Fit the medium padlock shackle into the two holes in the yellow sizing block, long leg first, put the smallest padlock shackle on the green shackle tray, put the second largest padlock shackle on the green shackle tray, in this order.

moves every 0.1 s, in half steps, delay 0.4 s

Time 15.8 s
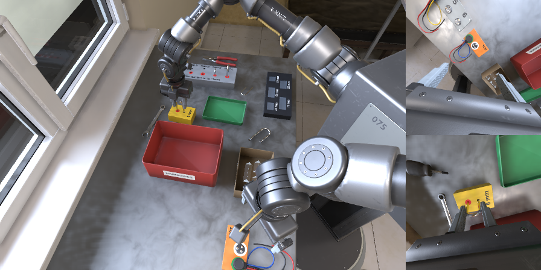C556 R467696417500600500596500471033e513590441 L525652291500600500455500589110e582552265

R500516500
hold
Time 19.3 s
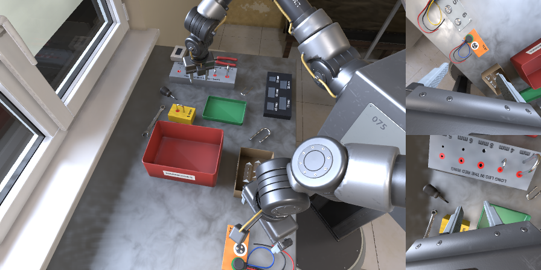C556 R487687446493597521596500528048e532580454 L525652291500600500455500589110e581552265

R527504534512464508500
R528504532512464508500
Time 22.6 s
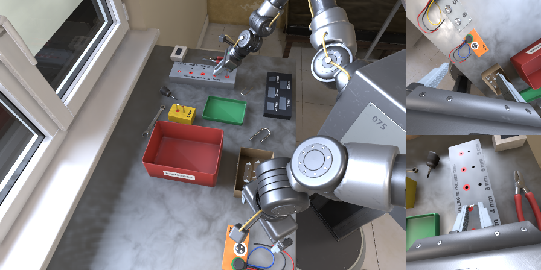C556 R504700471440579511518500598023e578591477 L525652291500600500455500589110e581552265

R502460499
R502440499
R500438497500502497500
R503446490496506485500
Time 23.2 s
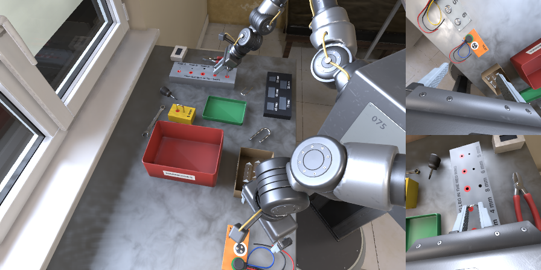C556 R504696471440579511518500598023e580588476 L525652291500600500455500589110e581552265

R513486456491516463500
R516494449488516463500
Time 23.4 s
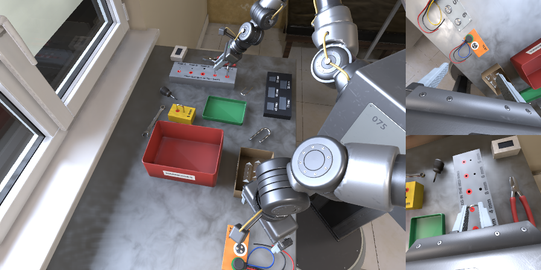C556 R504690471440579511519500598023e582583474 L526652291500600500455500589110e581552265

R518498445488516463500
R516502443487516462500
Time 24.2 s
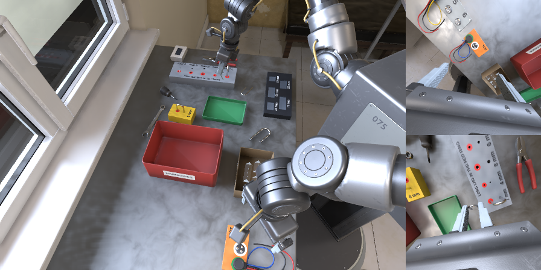C556 R510684454485599507538500592023e559568460 L525652291500600500455500589110e581552265

R515516442479514468500
R515516442479514468500
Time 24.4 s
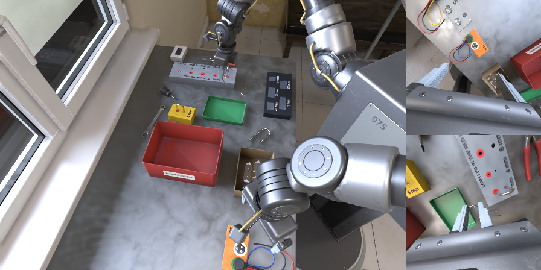C556 R511685448497600502544500590023e553568459 L525652291500600500455500589110e581552265

R516518443478516469500
R516520446478516469500
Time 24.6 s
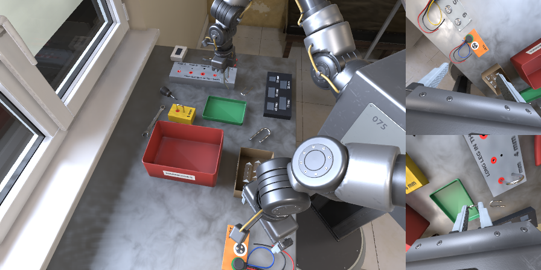C556 R513686442509600495549500587023e548571458 L525652291500600500455500589110e581552265

R514524448475516469500
R513528452476516470500
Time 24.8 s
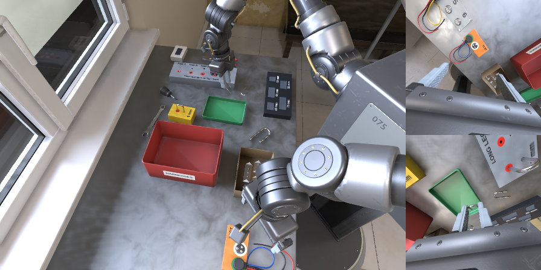C556 R515688436519597488553500585023e544574458 L525652291500600500455500589110e581552265

R512530457475516472500
R508526471480512478500
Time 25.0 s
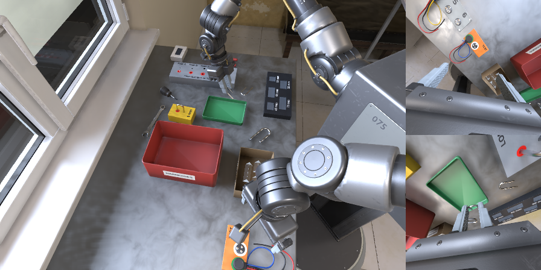C556 R516690431529594480558500582023e540578459 L525652291500600500455500589110e581552265

R505522483485510484500
R502512493491506492500
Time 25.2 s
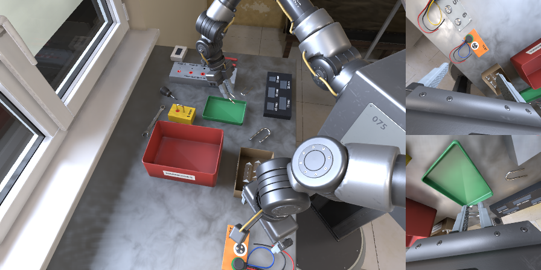C556 R518692426537588471562500578023e536584460 L525652291500600500455500589110e581552265

hold
hold
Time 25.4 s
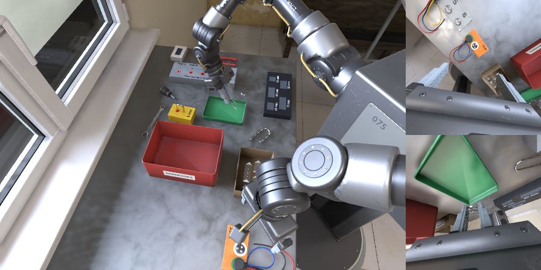C556 R519695421544581461566500575023e534592462 L525652291500600500455500589110e581552265

hold
hold
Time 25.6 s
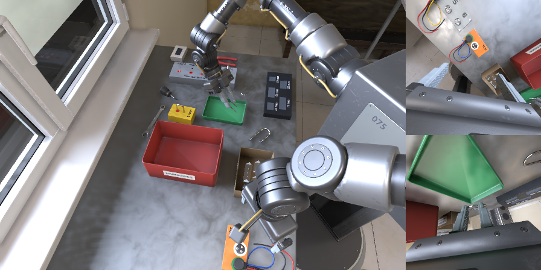C556 R519698419548576455569500573023e532597463 L525652291500600500455500589110e581552265

R501520502
R500538503500498500500
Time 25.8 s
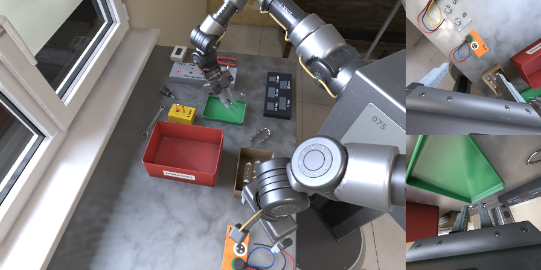C556 R519698419548574453570500572023e532598463 L525652291500600500455500589110e581552265

R500550503e483534498
R498546501e486532498
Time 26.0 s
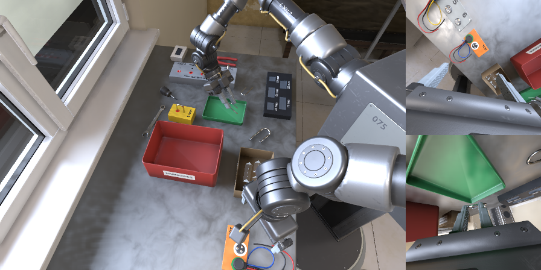C556 R519698419548574453570500572023e532598463 L525652291500600500455500589110e581552265

R500534500
R500520500501500502513
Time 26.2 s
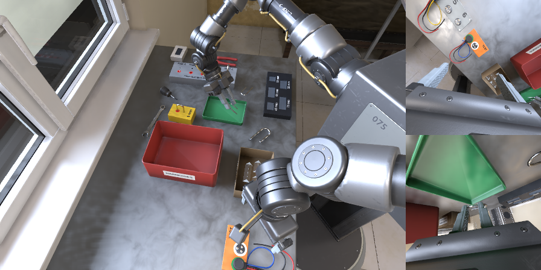C556 R520700419548574453570500572023e532599463 L526652290500600500455500589110e581552265

R500510500
hold
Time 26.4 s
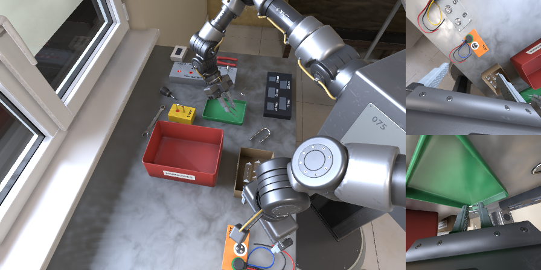C556 R519705419549574453569500572023e530603463 L525652291500600500455500589110e582552265

hold
R500500500
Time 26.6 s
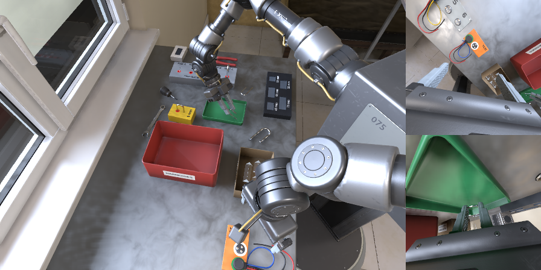C556 R519708419549574453569500572023e529606463 L525652291500600500455500589110e582552265

hold
hold
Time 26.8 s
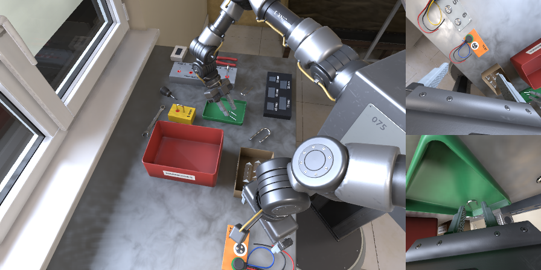C556 R519709419548574454569500572036e529607463 L525652291500600500455500589110e582552265

R502476499
R500450503500498500527
R498426520501490502500
R497418541501480502500
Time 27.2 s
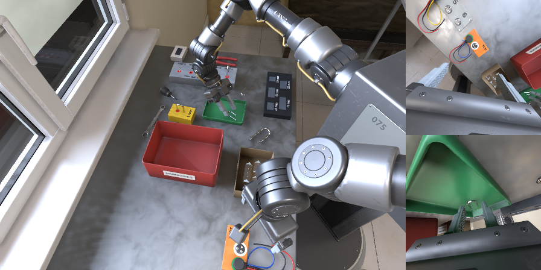C556 R519709420548574454569500572036e529607463 L525652291500600500455500589110e582552265

R494424566501472502500
R492436586501470502500
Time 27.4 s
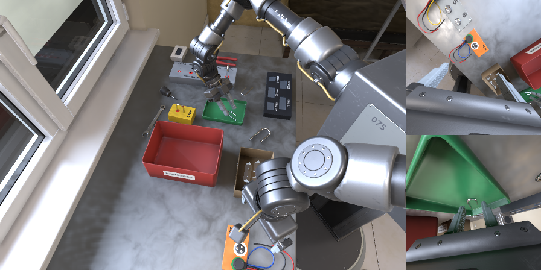C556 R519707420548574454569500572036e529606463 L525652291500600500455500589110e582552265

R490448600504468502500
R490454603504470502500
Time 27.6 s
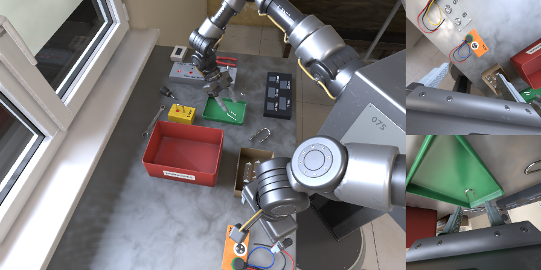C556 R519699422549575456566500575059e530600462 L525652291500600500455500589110e582552265

R491462607502468503500
R489470608501470502500
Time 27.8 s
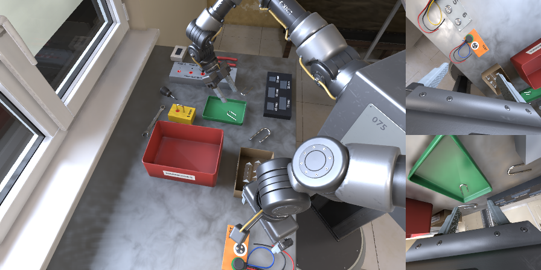C556 R518692429553576462558501581063e529591458 L526652290500600500455500589110e582552265

R492482612501468502500
R491494607502470503500
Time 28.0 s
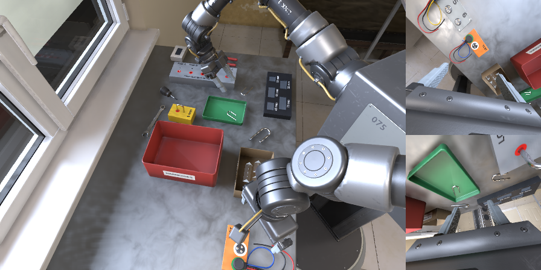C556 R517687439556577468549500587063e527585452 L525652291500600500455500589110e582552265

R495514583502474503500
R498526552502480503500
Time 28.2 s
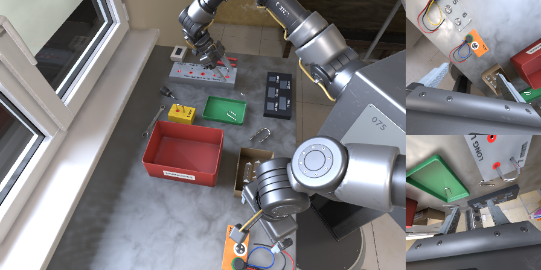C556 R516683450558577474540500592063e523581446 L525652291500600500455500589110e582552265

R502524524501488502500
hold
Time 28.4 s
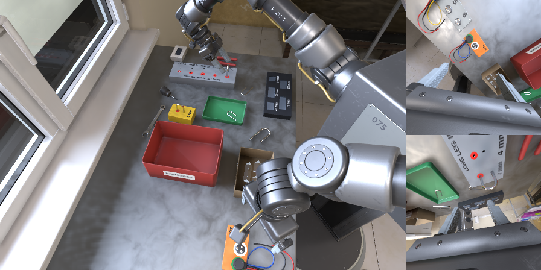C556 R515681461560578481530500595063e518582441 L525652290500600500455500589110e582552265

hold
hold
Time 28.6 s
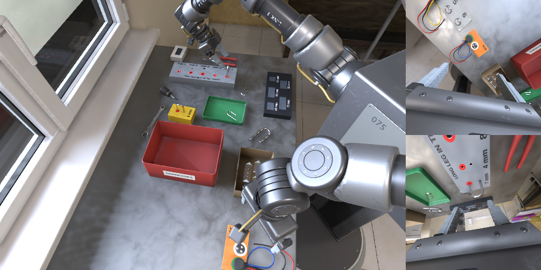C556 R514683469560578486522500598063e515584439 L525652291500600500455500589110e582552265

hold
R506518498
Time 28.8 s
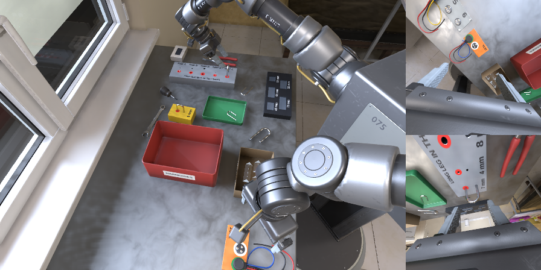C556 R515685471561579488519500598063e514587439 L525652291500600500455500589110e582552265

R513536497
R517548496
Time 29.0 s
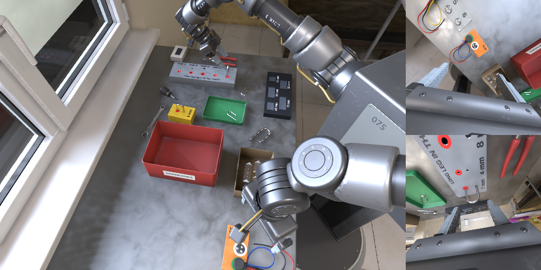C556 R515685470560579489519500598063e514587439 L525652291500600500455500589110e582552265

R514546499
R509538498
R503528498
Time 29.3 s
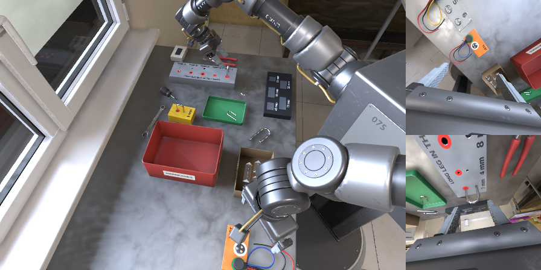C556 R515686470560579489518500598063e514587440 L525652291500600500455500589110e582552265

R500514500
R500506500
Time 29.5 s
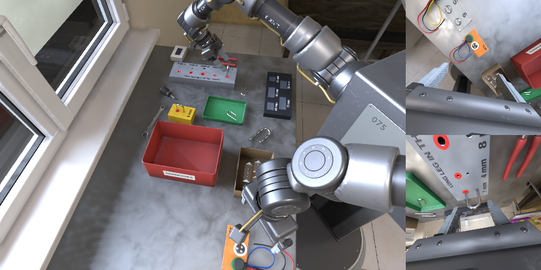C556 R517691470561579489519500598063e514590442 L525652291500600500455500589110e582552265

hold
R502500499500500500460
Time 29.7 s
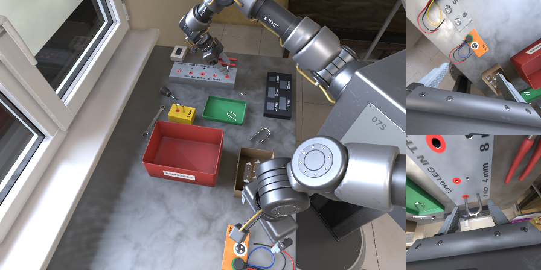C556 R518695470561579489519500598063e514592443 L525652291500600500455500589110e582552265

R500498500500500500460
R500498500500500500460
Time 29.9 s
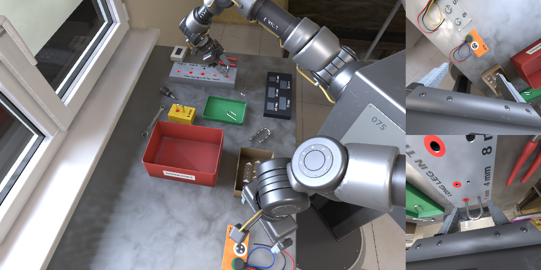C556 R518697470561579489519500598063e514594443 L525652291500600500455500589110e582552265

R500498500500500500460
R502500499500500500462
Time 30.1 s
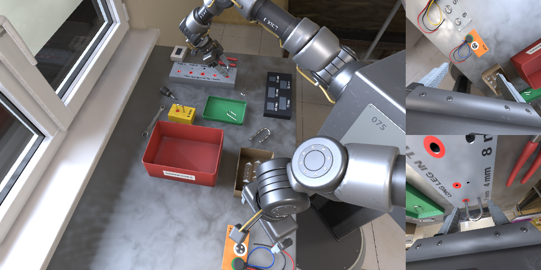C556 R518697470561579489519500598063e514594444 L525652291500600500455500589110e582552265

hold
hold
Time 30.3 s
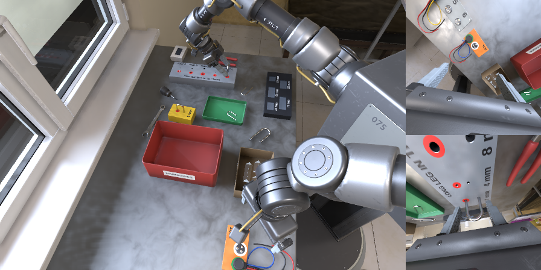C556 R518697470561579489519500598049e514594444 L525652291500600500455500589110e582552265

hold
R500480500
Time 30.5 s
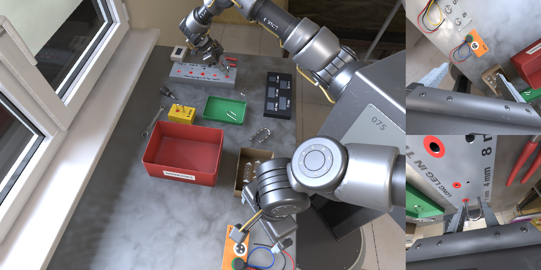C556 R518697470561579489519500598038e514594444 L525652291500600500455500589110e582552265

R499460498
R500444497
R502442499501498502500
R500450500501492507500
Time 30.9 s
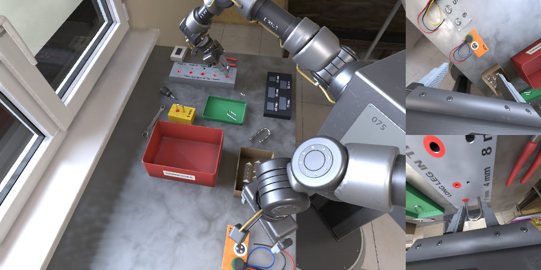C556 R518697470561579489519500598038e514593444 L525652291500600500455500589110e582552265

R497462500501484514500
R496476498502476522500
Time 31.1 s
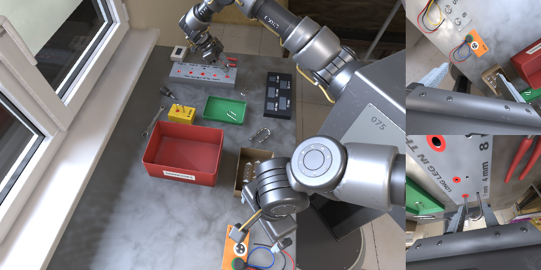C556 R518692470561579489519500598038e514591443 L525652291500600500455500589110e582552265

R492482496501470527500
R491488492500470528500
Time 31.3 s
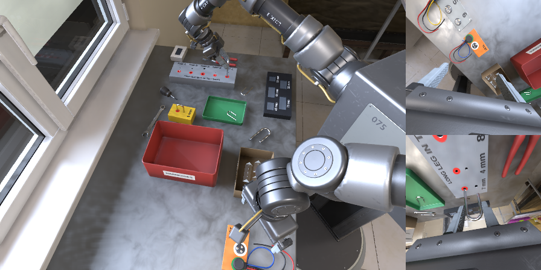C556 R518687470560580490518500598038e516586441 L525652291500600500455500589110e582552265

R490492488500470528500
R490496485498470527500
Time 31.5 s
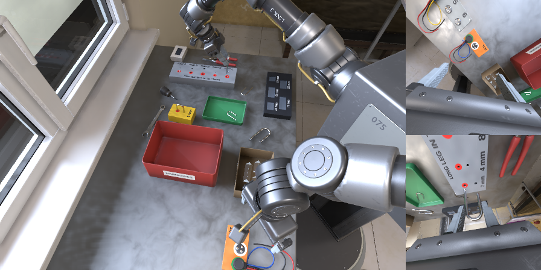C556 R517683470556583494511500599038e518581441 L525652291500600500455500589110e582552265

R488500482497470528500
R488502479494470528500
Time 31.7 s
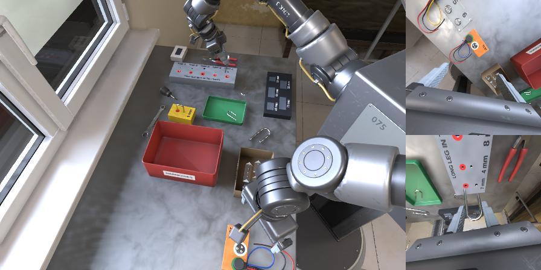C556 R516682470547588500500500600038e523575441 L525652291500600500455500589110e582552265

R488502476492470529500
R490504478491470527500
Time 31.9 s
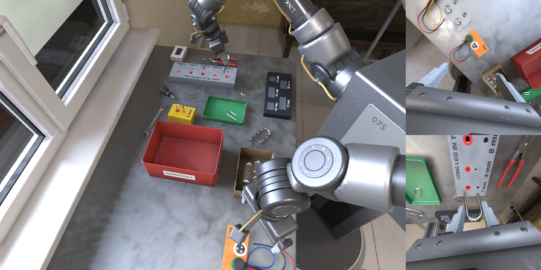C556 R515681468539592504490500599038e528570442 L525652291500600500455500589110e582552265

R490506475490470526500
R489506473489468524500
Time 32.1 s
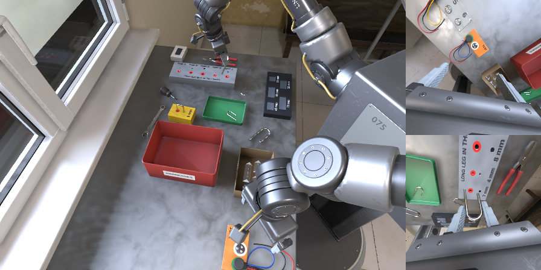C556 R514682466529595506480500598038e533566443 L525652291500600500455500589110e582552265

R489506473487470526500
R490508472486470524500
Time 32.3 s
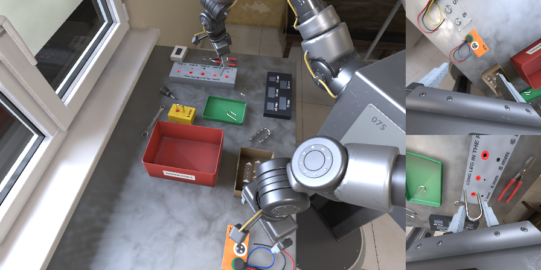C556 R513682464519598506469500595038e538564444 L525652291500600500455500589110e582552265

R492508471484470525500
R491510469483470524500e537510530
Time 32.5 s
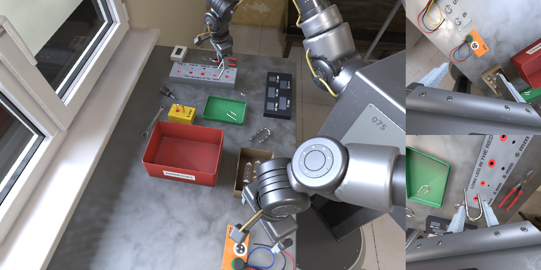C556 R512683462510599504459500591038e542562447 L525652291500600500455500589110e582552265

R489510468482470522500
R491510466481470521500
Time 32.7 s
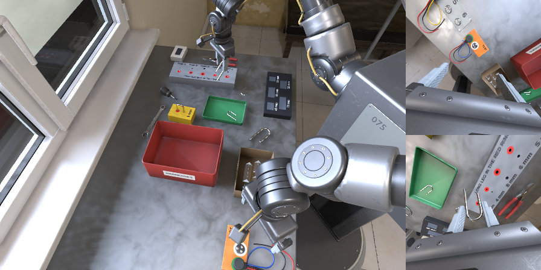C556 R511683459501600500450500587038e547562449 L525652291500600500455500589110e582552265

R493512465481468521500
R494512464479470519500
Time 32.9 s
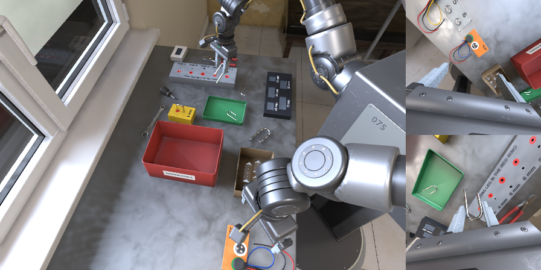C556 R510684456492600495441500581038e551563452 L525652291500600500455500589110e582552265

R494514461478470517500
R493514459475470517500
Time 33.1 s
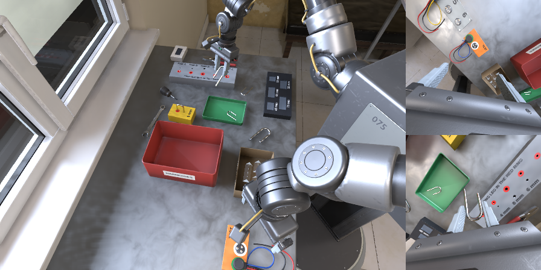C556 R509685453486598487433500574038e554564455 L525652291500600500455500589110e582552265

R495516458474470516500
R496518457476470514500
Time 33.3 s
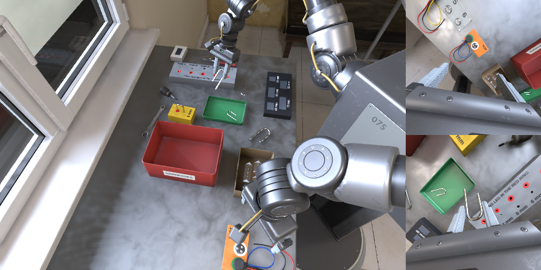C556 R508687449481596479425500566038e557566458 L525652291500600500455500589110e582552265

R495520455476470514500
R495524453474470513500
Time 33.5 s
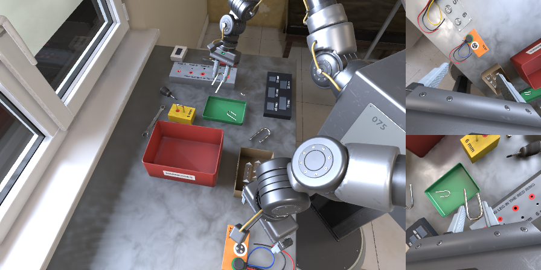C556 R507688445478593470419500558038e559570462 L525652291500600500455500589110e582552265

R498526453475470510500
R500526462478474507500
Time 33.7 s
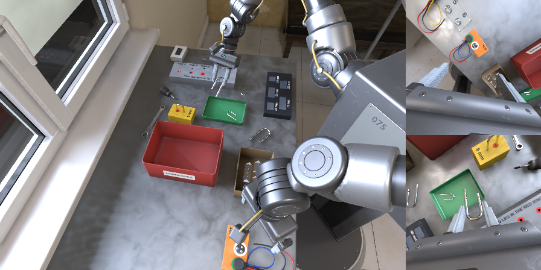C556 R507690441477588459413500549038e560574465 L525652291500600500455500589110e582552265

R500522474484482505500
R502514486491490502500
